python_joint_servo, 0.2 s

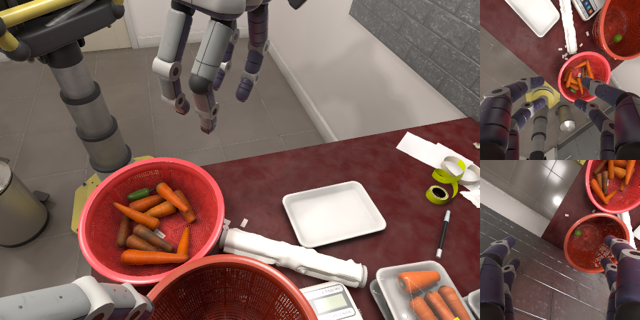R joints 117 43 -108 71 -72 97 124, 814 -499 1048, 0 0 -100, 13 99 0, 202, tips 30 -117 235, 29 116 235, -29 116 235, -29 -116 235. L joints 103 9 -80 81 -75 97 -10, 660 -76 1050, -4 -13 -99, 9 -99 13, 85, tips 29 61 235, 29 -49 235, -29 -49 235, -29 49 235. Torso joints 532. Camera 913 -389 1353, -34 55 -76, 83 56 3
right.servo_j([2.034, 0.747, -1.878, 1.244, -1.260, 1.694, 2.165])
right.gripper.move(0.202)
right.move_thumb(0.030, -0.117, 0.235)
right.move_index(0.029, 0.116, 0.235)
right.move_middle(-0.029, 0.116, 0.235)
right.move_ring(-0.029, -0.116, 0.235)
left.servo_j([1.791, 0.156, -1.394, 1.413, -1.309, 1.688, -0.168])
left.gripper.move(0.085)
left.move_thumb(0.029, 0.061, 0.235)
left.move_index(0.029, -0.049, 0.235)
left.move_middle(-0.029, -0.049, 0.235)
left.move_ring(-0.029, 0.049, 0.235)
torso.move(0.532)

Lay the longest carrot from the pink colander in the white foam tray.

right.servo_j([2.034, 0.748, -1.877, 1.245, -1.260, 1.693, 2.165])
left.servo_j([1.779, 0.129, -1.390, 1.401, -1.321, 1.642, -0.110])
left.gripper.move(0.064)
left.move_thumb(0.029, 0.049, 0.235)
left.move_index(0.029, -0.037, 0.235)
left.move_middle(-0.029, -0.037, 0.235)
left.move_ring(-0.029, 0.037, 0.235)
